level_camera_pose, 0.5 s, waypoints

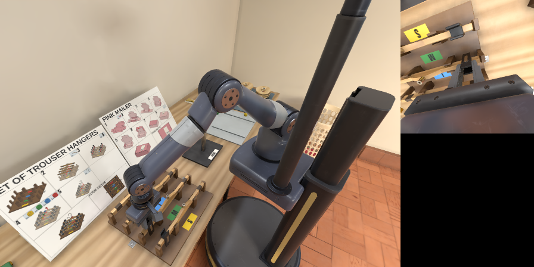R -160 677 371, 0 100 0, -49 0 -87, 23. Base. Camera 776, 2 60 80, 100 -4 0
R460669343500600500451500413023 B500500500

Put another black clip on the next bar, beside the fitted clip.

R460669343500600501451500413034
